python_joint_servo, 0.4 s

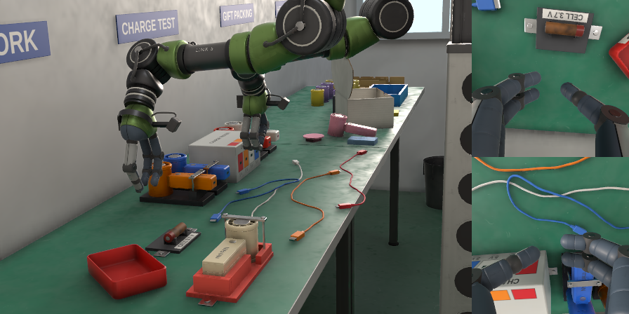R joints -29 -4 87 -35 -103 -63, 384 -121 897, -1 0 -100, 0 100 0, 23, tips 0 -20 129, 12 20 131, -12 20 131. L joints -5 6 79 -39 -90 -83, 494 250 916, -1 -1 -100, 0 100 -1, 24, tips 0 21 146, 12 -20 146, -12 -21 147. Torso joints 835. Base. Camera -116 1325 1263, 35 -90 -24, -94 -35 -5
right.servo_j([-0.512, -0.067, 1.516, -0.611, -1.792, -1.097])
right.gripper.move(0.023)
right.move_thumb(0.000, -0.020, 0.129)
right.move_index(0.012, 0.020, 0.131)
right.move_middle(-0.012, 0.020, 0.131)
left.servo_j([-0.095, 0.112, 1.371, -0.687, -1.571, -1.449])
left.gripper.move(0.024)
left.move_thumb(0.000, 0.021, 0.146)
left.move_index(0.012, -0.020, 0.146)
left.move_middle(-0.012, -0.021, 0.147)
torso.move(0.835)
base.move(0.000, 0.000, 0.000)

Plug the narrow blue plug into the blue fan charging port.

right.servo_j([-0.566, -0.045, 1.449, -0.646, -1.696, -1.158])
right.gripper.move(0.022)
right.move_index(0.012, 0.020, 0.130)
right.move_middle(-0.012, 0.020, 0.130)
left.gripper.move(0.025)
left.move_index(0.012, -0.019, 0.147)
left.move_middle(-0.012, -0.020, 0.147)
